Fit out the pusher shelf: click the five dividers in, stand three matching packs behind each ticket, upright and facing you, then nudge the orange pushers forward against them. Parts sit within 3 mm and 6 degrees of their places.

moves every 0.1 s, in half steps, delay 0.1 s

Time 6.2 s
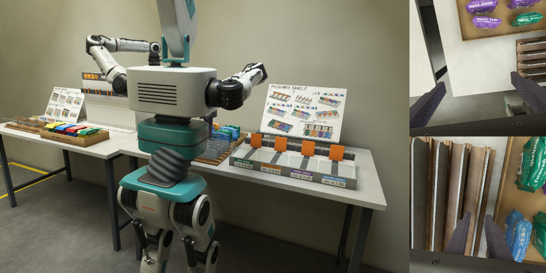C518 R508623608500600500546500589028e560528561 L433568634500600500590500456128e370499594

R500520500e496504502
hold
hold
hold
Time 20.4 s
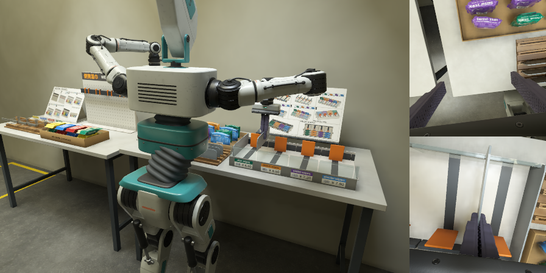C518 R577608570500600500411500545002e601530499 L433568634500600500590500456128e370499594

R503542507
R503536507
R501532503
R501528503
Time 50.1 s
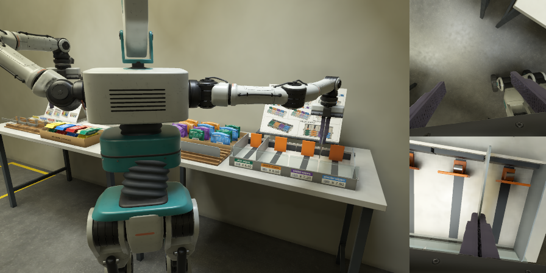C518 R637604539500600500589500455002e580541491 L346568556500600500598500518128e319499486

R501546503
R501540506
R503536507e501512513
R502532504
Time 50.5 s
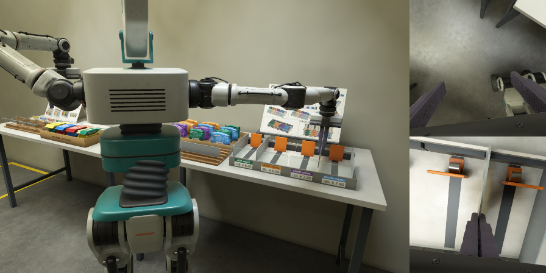C518 R637614540500600500589500454002e580542491 L346568556500600500598500518128e319499486

R502528504500498500500
R502518504
hold
hold
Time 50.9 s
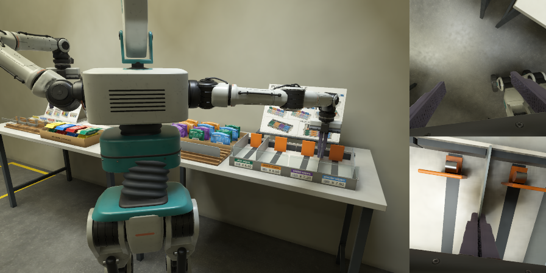C518 R637620540499600500589500455002e580544493 L346568556500600500598500518128e319499486

hold
R502518504
R502532504
R502532504
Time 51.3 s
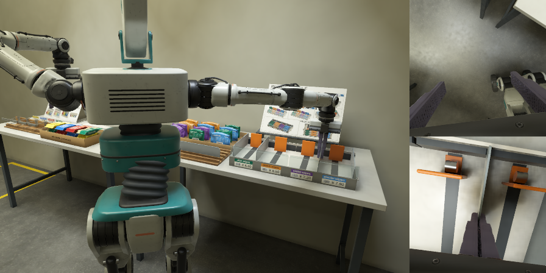C518 R637620540499600499589500455002e580544494 L345568556500600500598500518128e319499486

hold
R502532504
hold
R502528504
R502514501
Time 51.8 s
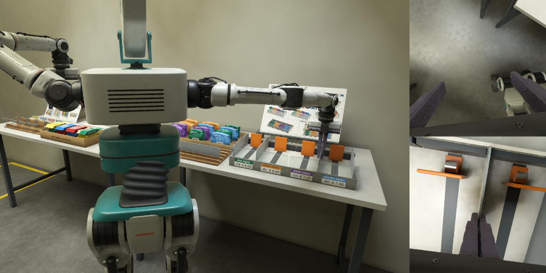C518 R637620540500600500589500455002e580544494 L345568556500600500598499518128e319499486

R500498500
R500496500
R500494500
hold
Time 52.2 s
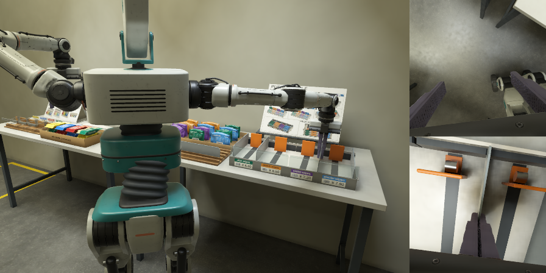C518 R637620540500600500589500455002e580544492 L346568556500600500598500518128e319500486

hold
R500494500500500500526
hold
hold
hold
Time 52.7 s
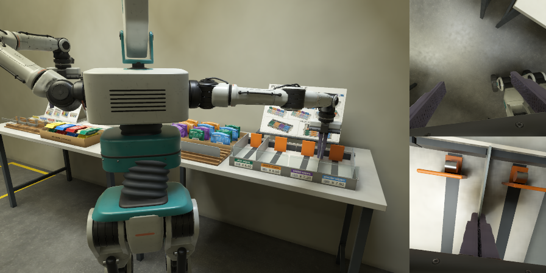C518 R637620540500600500589500455004e580544492 L346567556500600500598500518128e319499486

hold
R500502500
hold
hold
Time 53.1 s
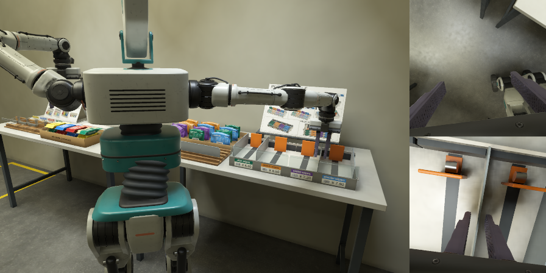C518 R637620540500600500589500455028e580543492 L346568556500600500598500518128e319499486

hold
R500474500
R497442501
R483416504500496500500e497494482
R465408511500490500500
